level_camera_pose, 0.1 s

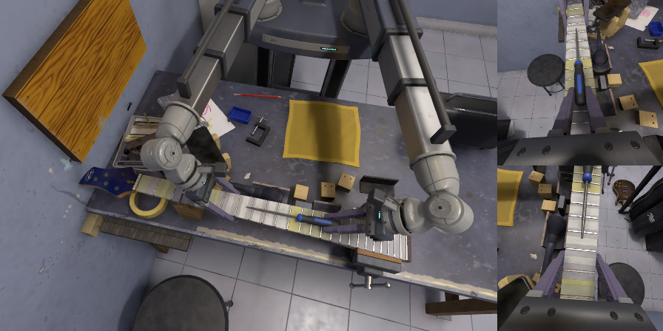R -45 683 258, 53 84 -12, -22 0 -97, 56. L 187 658 204, -66 74 15, 22 0 97, 21. Camera 797, 0 88 48, 100 0 0
R489671315553584488478500403056 L547665301434574515522500597021

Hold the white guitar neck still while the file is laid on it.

R489671315553584488478500403046 L547665301435574515522500598045
